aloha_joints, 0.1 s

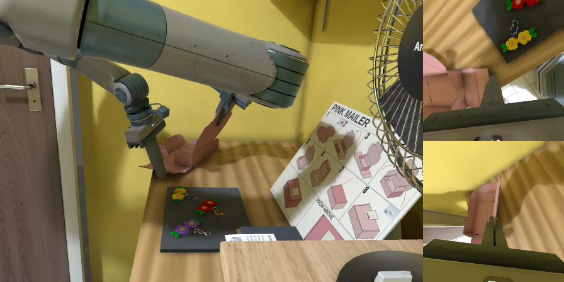R joints 69 46 -68 81 -93 60 32, 777 -265 156, 37 44 -81, 3 -88 -47, 2. L joints 83 -3 -111 88 -116 60 14, 576 -179 30, 26 -19 -95, -97 -5 -26, 0. Torso joints 750. Base. Camera -209 -675 416, 88 38 -30, 41 -91 5
[1.448, -0.051, -1.941, 1.541, -2.018, 1.047, 0.237, 0.00, 1.198, 0.804, -1.192, 1.410, -1.628, 1.044, 0.561, 0.01, 0.750, 0.000, 0.000, 0.000]

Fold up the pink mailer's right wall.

[1.483, -0.042, -1.910, 1.492, -1.953, 1.049, 0.155, 0.00, 1.206, 0.792, -1.192, 1.381, -1.595, 1.080, 0.537, 0.00, 0.750, 0.000, 0.000, 0.000]
